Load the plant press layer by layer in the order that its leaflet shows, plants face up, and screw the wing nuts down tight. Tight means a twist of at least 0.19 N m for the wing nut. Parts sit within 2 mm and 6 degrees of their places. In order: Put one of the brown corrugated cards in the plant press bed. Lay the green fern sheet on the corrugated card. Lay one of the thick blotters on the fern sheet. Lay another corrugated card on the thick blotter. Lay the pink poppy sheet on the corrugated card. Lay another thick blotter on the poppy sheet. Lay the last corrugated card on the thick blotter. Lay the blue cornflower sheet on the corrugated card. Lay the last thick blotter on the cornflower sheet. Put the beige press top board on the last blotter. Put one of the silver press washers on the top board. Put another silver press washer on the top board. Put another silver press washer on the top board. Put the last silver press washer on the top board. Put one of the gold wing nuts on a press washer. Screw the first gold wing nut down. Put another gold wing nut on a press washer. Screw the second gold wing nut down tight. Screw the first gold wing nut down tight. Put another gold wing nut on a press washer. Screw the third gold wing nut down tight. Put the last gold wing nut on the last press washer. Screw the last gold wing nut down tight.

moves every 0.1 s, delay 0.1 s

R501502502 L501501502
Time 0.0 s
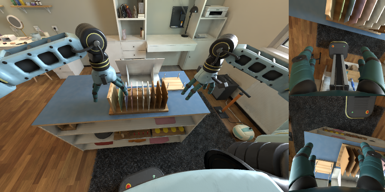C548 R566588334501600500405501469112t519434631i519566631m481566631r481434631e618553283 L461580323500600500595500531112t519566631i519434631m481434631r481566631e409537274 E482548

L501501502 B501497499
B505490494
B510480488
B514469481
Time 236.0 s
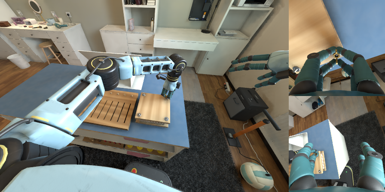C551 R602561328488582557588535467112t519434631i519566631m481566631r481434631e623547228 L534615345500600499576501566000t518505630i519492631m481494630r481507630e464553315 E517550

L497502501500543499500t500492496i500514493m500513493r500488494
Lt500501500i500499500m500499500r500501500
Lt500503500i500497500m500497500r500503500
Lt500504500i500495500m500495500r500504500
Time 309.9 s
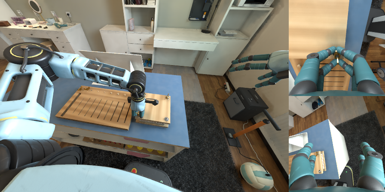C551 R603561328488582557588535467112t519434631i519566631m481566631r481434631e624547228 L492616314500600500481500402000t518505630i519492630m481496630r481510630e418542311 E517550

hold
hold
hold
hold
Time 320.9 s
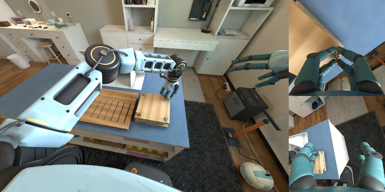C551 R602561328488582557588535467112t519434631i519566631m481566631r481434631e623547228 L534616344500600499596500527000t519504629i519491630m481493630r481506631e466545313 E517550

L497500499500574500500
L497500500501574500500t499475482i500541464r500460463
L497500500501574500500
L497500500501574500500
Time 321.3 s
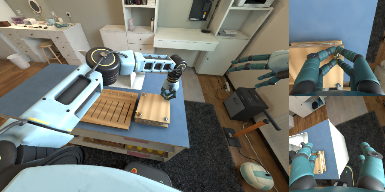C551 R602561328488582557588535467112t519434631i519566631m481566631r481434631e624547228 L534616344499600500585500448000t519505629i519492630m481493630r481506631e466547314 E517550

L497500500500574500500
L498500500500575500500
L498500500500573499500
L498500500500564499500e499499500
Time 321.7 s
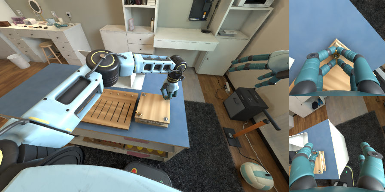C551 R602561328488582557588535467112t519434631i519566631m481566631r481434631e624547228 L534616344499600500530500405000t519505629i519492630m481493630r481506631e465549314 E517550

L498500500500552499500
L498500500500534500500
hold
L499500500
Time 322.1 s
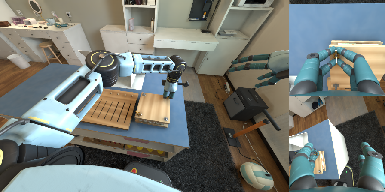C551 R602561328488582557588535467112t519434631i519566631m481566631r481434631e624547228 L534616344499600500474500403000t519505629i519491630m481493630r481506631e465549314 E517550

hold
hold
hold
hold
L499500500500515499500
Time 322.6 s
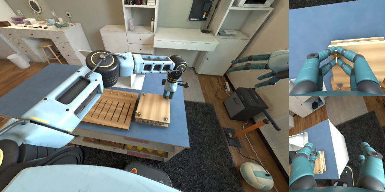C551 R602561328488582557588535467112t519434631i519566631m481566631r481434631e624547228 L534616344499600500473500404000t519505629i519492630m481493630r481506631e465549314 E517550

L499500500500527499500t500475483
L499500500500527500500
hold
Lt500476484m500535469r500457461
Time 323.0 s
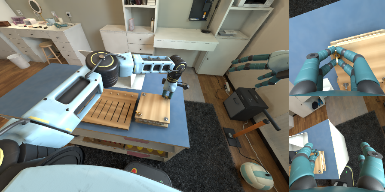C551 R603561328488582557588535467112t519434631i519566631m481566631r481434631e624547228 L534616345499600500452500412000t519503629i519490631m481496629r481509631e465549314 E517550

hold
hold
L499500499500501500500t499483489i500535475m500527479r500463473
L499499499t500494497i500514494m500510495r500486494
L498491500501500500500t500501500i500499500m500499500r500501500
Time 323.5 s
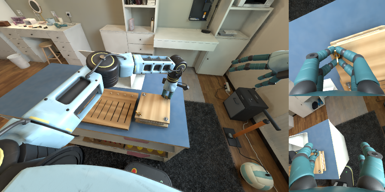C551 R603561328488582557588535467112t519434631i519566631m481566631r481434631e624547228 L534616345499600500451499413000t519503629i519490631m481496629r481510631e465549314 E517550

L495482500501498500500r500501500
L483474503501488500500t500502500i500498500m500498500r500502500
L467470506500475500500t500505499i500496499m500495499r500503499
L446473511500458500500t500509501i500495500m500492501r500505500
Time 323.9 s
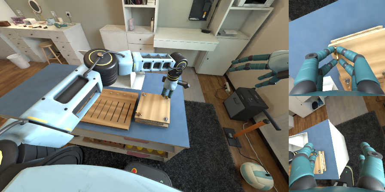C551 R602561328488582557588535467112t519434631i519566631m481566631r481434631e624547228 L532611345499600501457500410003t519506629i519487631m481494630r481512632e460545315 E517550

L431476514500445500500t500508501i500498500m500492501r500503499
L421481516500437500500t499505501
L416485517500433500500t499503501m500496501e432482496
L414491517500432500500e434486491
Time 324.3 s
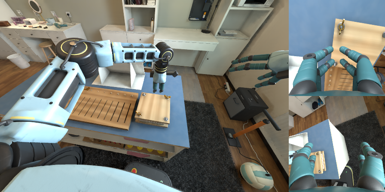C551 R603561328488582557588535467112t519434631i519566631m481566631r481434631e624547228 L508602350499600501523501403015t518515630i519484631m481485631r481516631e440539316 E517550

L414495518500431500500e437491487
L414499518499431500500e441496484
L414501519499431500500e445499481
L413503519499431500500e450502480
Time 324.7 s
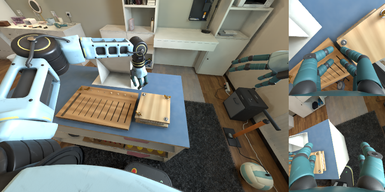C551 R603561328488582557588535467112t519434631i519566631m481566631r481434631e624547228 L484601356500600500578501438015t518516631i519484631m481484631r481516631e419537311 E517550

L413503518500431501500e454503478
L413503518500431501500e459505478
L414503518500431501500e464506478
L414506518500431500500e469508480
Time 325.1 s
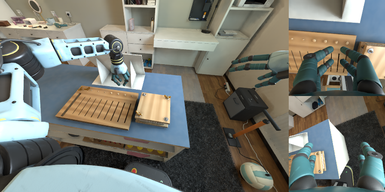C551 R603561328488582557588535467112t519434631i519566631m481566631r481434631e624547228 L457601362500600500600500509015t518516631i519484631m481484631r481516631e405539303 E517550

L415511517500431501500
L416518517500431501500
L418524516500432501500
L419530514500432501500
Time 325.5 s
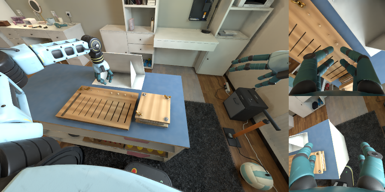C551 R603561328488582557588535467112t519434631i519566631m481566631r481434631e624547228 L431605367501600500566500575015t518516631i519484631m481484631r481516631e397543298 E517550

L420534513500432501500
L421535513500433501500
L425534512500437501500
L439527509500448501500
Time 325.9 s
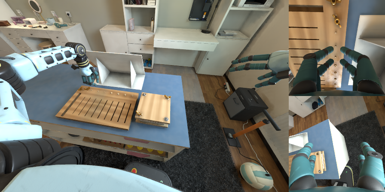C551 R603561328488582557588535467112t519434631i519566631m481566631r481434631e624547228 L405615372501600499498501600015t518516631i519484631m481484631r481516631e396548298 E517550

L456520506501462501500
L474512503501478502500
hold
hold
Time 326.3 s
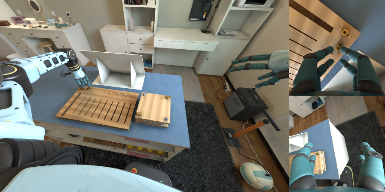C551 R603561328488582557588535467112t519434631i519566631m481566631r481434631e625547228 L392621374501600500458501591015t518516631i519484631m481484631r481516631e398551299 E517550

hold
hold
hold
L500500499
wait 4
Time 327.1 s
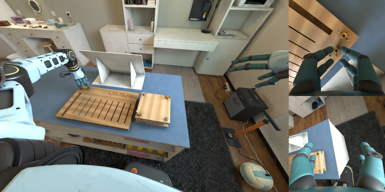C551 R603561328488582557588535467112t519434631i519566631m481566631r481434631e624547228 L391621374500600500457500590015t518516631i519484631m481484631r481516631e398551300 E517550

L502500499
hold
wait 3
L501503499500499500500
L501507498
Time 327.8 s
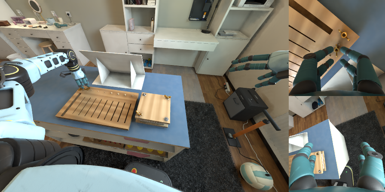C551 R603561328488582557588535467112t519434631i519566631m481566631r481434631e624547228 L391621374500600500456500590015t518516631i519484631m481484631r481516631e398551300 E517550

L501513498
L501518498
L501519499500499500500
L502517499t500495500i500505500m500505500r500496500
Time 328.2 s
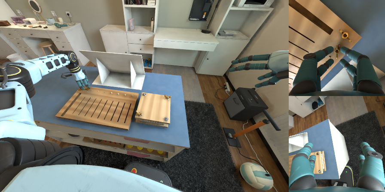C551 R603561328488582557588535467112t519434631i519566631m481566631r481434631e624547228 L392626374500600500456500590015t518516631i519484631m481484631r481516631e398553300 E517550

L502511499
Lt500495500i500505500m500505500r500496500
Lt500495500i500505500m500505500r500496500
Lt500495500i500505500m500505500r500496500
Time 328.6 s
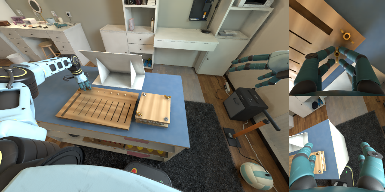C551 R603561328488582557588535467112t519434631i519566631m481566631r481434631e624547228 L392628374500600500455500589006t518512631i519489631m481489631r481512631e399554301 E517550

Lt500494500i500505500m500505500r500496500
Lt500494499i500504500m500505500r500496500
Lt500493497i500509496m500510496r500491496
Lt500481489i500526483m500526483r500474484
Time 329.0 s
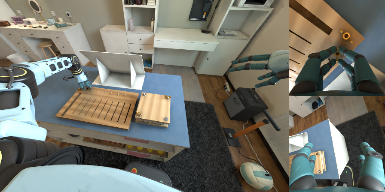C551 R603561328488582557588535467112t519434631i519566631m481566631r481434631e624547228 L392628375499600500455500589000t518510632i519493632m481492632r481510631e399554301 E517550

Lt500471480i500538468m500538467r500461469
Lt500469478i500539465m500540464r500459465
Li500538466m500539465
Li500537467m500538466
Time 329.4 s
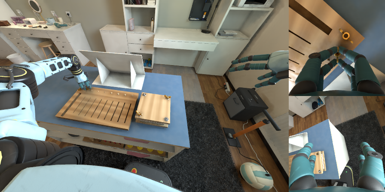C551 R603561328488582557588535467112t519434631i519566631m481566631r481434631e624547228 L392628375500600500455500590000t519509631i519496630m481495630r481508630e399554301 E517550

L500500497
L500497497
L501490497
L501481496
L509474494500501499500t500472482i500536470m500536470r500462469
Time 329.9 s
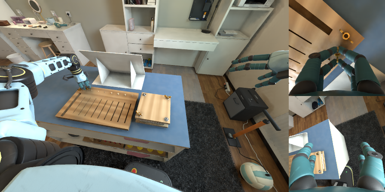C551 R603561328488582557588535467112t519434631i519566631m481566631r481434631e624547228 L392625374500600500455500589000t519508630i519495630m481495630r481508630e398553300 E517550

L521471490500505500500t500477487i500530479m500530478r500468477
L539470484500509500500t500477486i500530478
L556470478500513500500t500474483i500534473m500534473r500464472
L568471473500515499500t499471481i500537469m500537469r500461468
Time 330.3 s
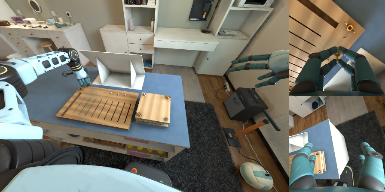C551 R603561328488582557588535467112t519434631i519566631m481566631r481434631e624547228 L402616370500600500462500593000t519508630i519495630m481495630r481508630e393549295 E517550

L574472470500517499500t499470479i500538466m500538466r500460465
L575475467499518500500e499489497
L576478465499519500500t500470480e503487501
L576483462499519499500e507486505
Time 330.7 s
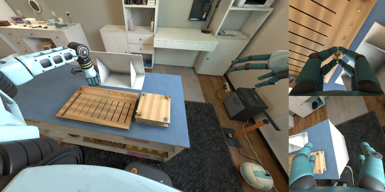C551 R603561328488582557588535467112t519434631i519566631m481566631r481434631e624547228 L426608361499600501480499598000t519508630i519495630m481495630r481507630e391546293 E517550

L576488460499520499500
L576491458498521499500
L576493458498521499500
L576494457498522499500
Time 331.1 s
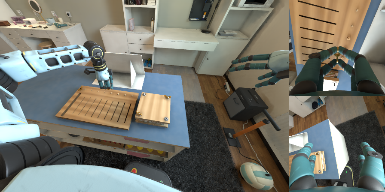C551 R603561328488582557588535467112t519434631i519566631m481566631r481434631e624547228 L453603347500600500506500600000t519508630i519495630m481495630r481507630e395542296 E517550

L576494457499521499500
L576494457499522499500e537480524
L576494457499521499500
L576494457499521499500
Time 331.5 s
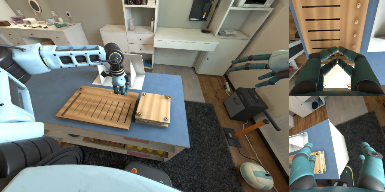C551 R603561328488582557588535467112t519434631i519566631m481566631r481434631e624547228 L477601334499600500529500596000t519508630i519495630m481495630r481507630e406537304 E517550

L576494457499521499500
L576496457499521499500
L575498456499521499500
L574503456499520499500e568491514
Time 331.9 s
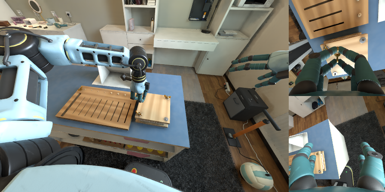C551 R603561328488582557588535467112t519434631i519566631m481566631r481434631e624547228 L498600323499600500547501588000t519508630i519495630m481495630r481507630e424532311 E517550

L572510456499519498500e570495509
L569518456500517498500
L566525457500515498500
L557526462500513498500
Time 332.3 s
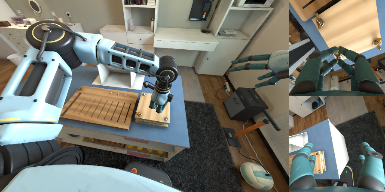C551 R603561328488582557588535467112t519434631i519566631m481566631r481434631e624547228 L521604310499600500564501577000t519508630i519495630m481495630r481507630e447532314 E517550

L543523470499509499500
L528516480499506499500
L514509489
hold
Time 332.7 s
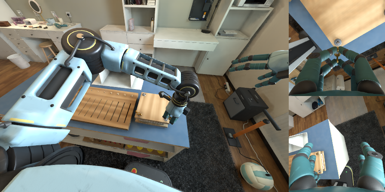C551 R602561328488582557588535467112t519434631i519566631m481566631r481434631e624547228 L532609302499600499570502571000t519508630i519495630m481495630r481507630e460535313 E517550

Lt499475484i501533474m501533474r501465472
Lt499479488i501528480m501528480r501469478
L499501498500500499500i501529480m501529480r501469478
Li501529480m501529479r501469478
hold
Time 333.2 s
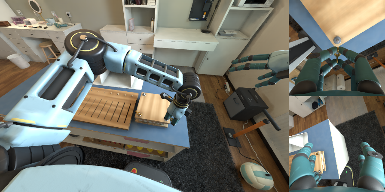C551 R603561328488582557588535467112t519434631i519566631m481566631r481434631e624547228 L533610302500600499570501571000t518508630i519495630m481495630r481507630e460535313 E517550

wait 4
L498501500
hold
hold
L498501500
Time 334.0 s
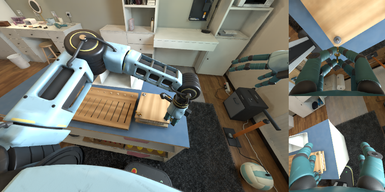C551 R603561328488582557588535467112t519434631i519566631m481566631r481434631e624547228 L533610302500600499570501571000t518508630i519495630m481495630r481507630e460535313 E517550

hold
hold
L495502503
L491503508
L486505513
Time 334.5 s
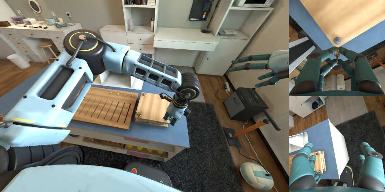C551 R602561328488582557588535467112t519434631i519566631m481566631r481434631e624547228 L531610304500600499570501571000t518508630i519495630m481495630r481507630e458536313 E517550

L484506515
L487507511
L492506506501502500500
L495506503501508500500
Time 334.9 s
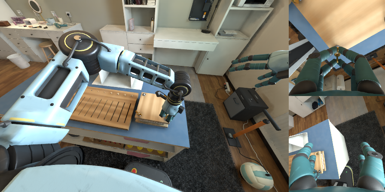C551 R603561328488582557588535467112t519434631i519566631m481566631r481434631e624547228 L528612307500600499571501571000t518508630i519495630m481495630r481507630e455536314 E517550

L497505502501515500500
L497504500500521500500
L497503497500524500500t500477487i501531478m501531477r501467475
L499504496500525500500t500475485i501534474m501535473r501464471
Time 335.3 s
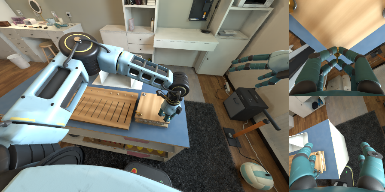C551 R603561328488582557588535467112t519434631i519566631m481566631r481434631e624547228 L527613308500600499583500556000t518508630i519495630m481495630r481507630e454538315 E517550

L500504496500525500500t500472482i501537469m501537468r501461467
L502504498500525500500t499471481i501538467m501539466r501460465
L502504500500526500500i501538467r501461465
L501501503500526500500i501538467r501461465
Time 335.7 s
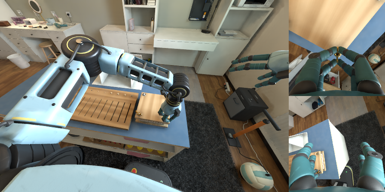C551 R603561328488582557588535467112t519434631i519566631m481566631r481434631e624547228 L528614307500600499595501531000t518508630i519495630m481495630r481507630e455539315 E517550

L499500503500525500500
L498501503500525500500
L497501502500525500500
L498501501501523499500
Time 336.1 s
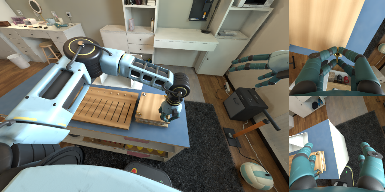C551 R603561328488581557588535467112t519434631i519566631m481566631r481434631e624547228 L528614308499600499600501503000t518508630i519495630m481495630r481507630e454541316 E517550

L499502500501521499500
L499503500501517499500
L500504500500513500500
hold
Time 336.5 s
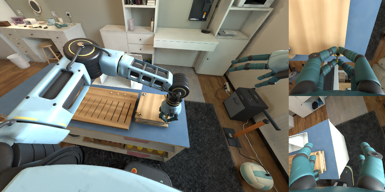C551 R603561328488582557588535467112t519434631i519566631m481566631r481434631e624547228 L528614307499600499598501481000t518508630i519495630m481495630r481507630e454541316 E517550

L500502500500504500500
hold
hold
hold
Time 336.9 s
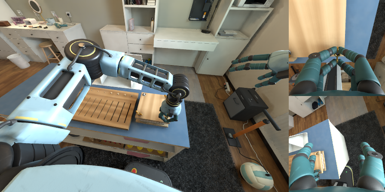C551 R603561328488582557588535467112t519434631i519566631m481566631r481434631e624547228 L528615307499600500598501479000t518508630i519495630m481495630r481507630e454542316 E517550

L499502500
L499503500500501500500
L499503500500509500500
L499503500500521500500e500499500
L499503500499538500500
L498503500499552500500
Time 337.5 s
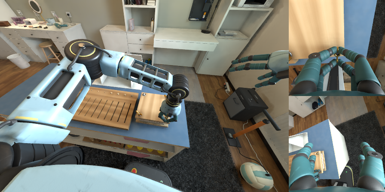C551 R603561328488582557588535467112t519434631i519566631m481566631r481434631e624547228 L528615307499600500594501467000t518508630i519495630m481495630r481507630e454542316 E517550

L498503500499560500500
L498503500500560500500t500478487i501531477m501532476r501468476
L499503499500544500500t500492497i500512494m500512494r500488494
L499503499t500501500i500499500m500499500r500501500
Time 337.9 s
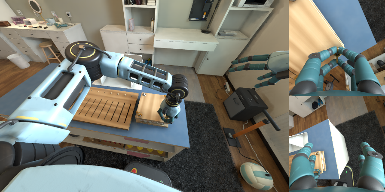C551 R603561328488582557588535467112t519434631i519566631m481566631r481434631e624547228 L527615308500600500557500418000t518508630i519495630m481495630r481507630e453544316 E517550

Lt500503500i500497500m500497500r500503500
Lt500505500i500496500m500496500r500505500
hold
Lt500502500r500502500
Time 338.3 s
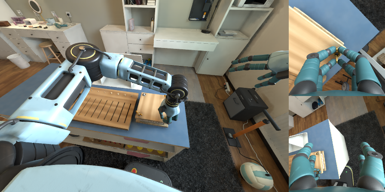C551 R603561328488582557588535467112t519434631i519566631m481566631r481434631e624547228 L527615308499600500545500411006t518512630i519490631m481490631r481511630e453544316 E517550

Li500498500m500498500
L499500499t500501500i500497500m500497500r500501500
L499495499500499500500i500497500m500496500r500502500
L499489500499495499500t500497501i500504500m500504500r500498501
L499486500497482497500t500497501i500504500m500504500
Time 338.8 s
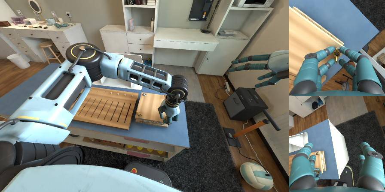C551 R603561328488582557588535467112t519434631i519566631m481566631r481434631e624547228 L527615307499600500545500411011t518514630i519487631m481487631r481513630e453544316 E517550

L499488501495466495500t500496501e488492500
L499492502492452494500t500495500i500504500m500504500r500496500
L499495502490442494500t500494499i500504500m500499500r500496500
L500496503487438494500t500500499i500504500m500499500r500495500
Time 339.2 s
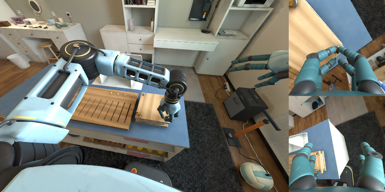C551 R603561328488582557588535467112t519434631i519566631m481566631r481434631e624547228 L527611308506600495574493433001t518509632i519492631m481491631r481509631e448542317 E517550

L500497503485436495500i500503500r500496500
L500497503483436497500t500494498i500507497m500509497r500493497
L499498503481436498500t500492497i500508496m500511496r500493496e482500500
L499498502479437500500t500492497i500508496m500511496r500493496
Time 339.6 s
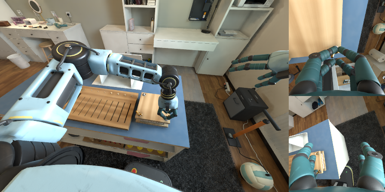C551 R603561328488582557588535467112t519434631i519566631m481566631r481434631e624547228 L528609309517598487598482500000t518507631i519495631m481492630r481505630e442543317 E517550

L499498503478439501500t500492497i500509495m500510496r500492496
L500499502478444502500t500492497i500511495m500511495r500490495
L500502502479452502500t500494498i500508496m500508497r500493497
L499507501485466501500t500498499i500502499m500502499r500499499
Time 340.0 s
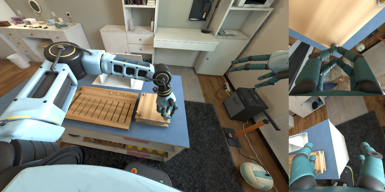C551 R603561328488582557588535467112t519434631i519566631m481566631r481434631e624547228 L528609310528594479576491564000t518506630i519494630m481494630r481505630e437544317 E517550

L500510501491481501500
L503510503t500498499
L509508506t500498499
L516505504
